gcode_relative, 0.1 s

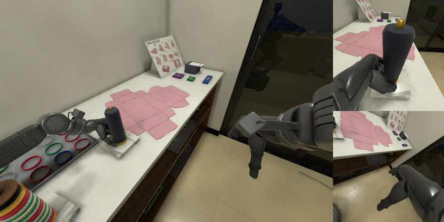R 391 -194 978, 0 0 -100, 100 0 0, 96, tips 15 -12 123, 21 106 124, 4 106 125, -13 107 122, -28 104 102. L 564 200 836, -15 -60 -78, -97 24 0, 36, tips 16 -12 125, 15 -82 125, 6 -44 68, -10 -41 60, -21 -40 55. Base. Camera 177 0 1266, 80 0 -60, 0 -100 0

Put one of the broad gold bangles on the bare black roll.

T2 G91 G1 X0.0 Y3.0 Z4.1 A0.0 B0.0 C0.0 S36.8
T2 M100 (thumb) -0.1 2.1 0.0
T2 M100 (index) 0.0 -2.0 0.0
